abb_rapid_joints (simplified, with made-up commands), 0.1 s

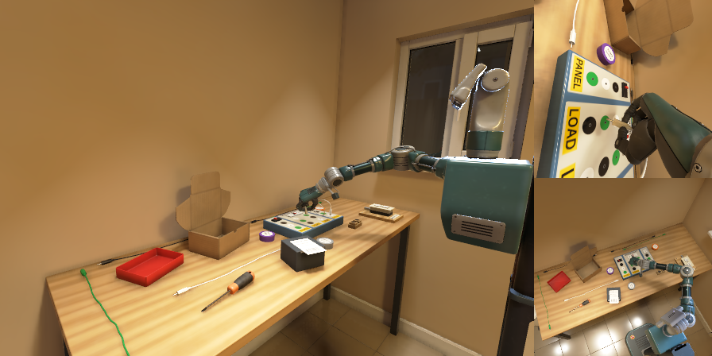R joints 98 35 -113 86 63 -38 10, 693 -97 94, 36 -30 -88, 63 78 -1, 0, tips 18 36 105, 19 58 107, 6 45 62, -11 43 56, -22 42 51. Torso joints 672. Base. Camera -18 919 453, 68 -71 -16, -72 -69 2
MoveAbsJ [98.5,34.8,-112.6,86.4,63.0,-37.7,9.7], v10, fine, tool0;
g_MoveTo 0.5;
Set_thumb [17.5,36.0,105.1];
Set_index [18.6,57.6,106.7];
Set_middle [6.5,45.2,62.3];
Set_ring [-10.5,42.7,56.1];
Set_little [-22.0,41.6,50.7];
Set_torso [672.2];
Set_base [0.0,0.0,0.0];

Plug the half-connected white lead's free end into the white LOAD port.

MoveAbsJ [98.9,33.2,-113.8,85.3,53.9,-35.6,10.4], v150, fine, tool0;
g_MoveTo 0.0;
Set_thumb [18.5,41.9,103.1];
Set_index [19.6,51.6,103.7];
Set_middle [6.5,45.2,62.2];
Set_ring [-10.5,43.7,55.1];
Set_little [-21.6,41.6,50.6];
Set_base [0.0,0.1,0.0];
